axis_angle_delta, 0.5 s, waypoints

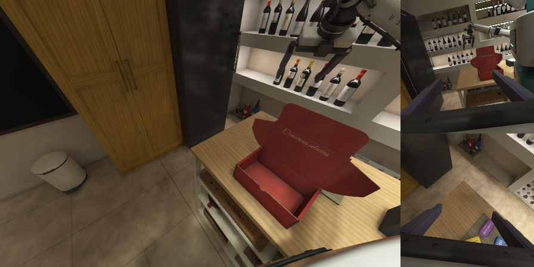R 585 -525 319, 40 -24 -88, -52 -85 0, 128. L 276 299 305, 38 -92 -7, -93 -38 -5, 128. Base. Head -14 42. Camera 151 -20 504, 72 -18 -67, -24 -97 0

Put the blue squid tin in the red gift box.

right position: 0.0 0.0 0.0; rotation: -0.57 0.56 0.61 0.5
left position: 0.0 0.0 0.0
base: 0.0 0.0 -14.2
head: 0.4 0.0
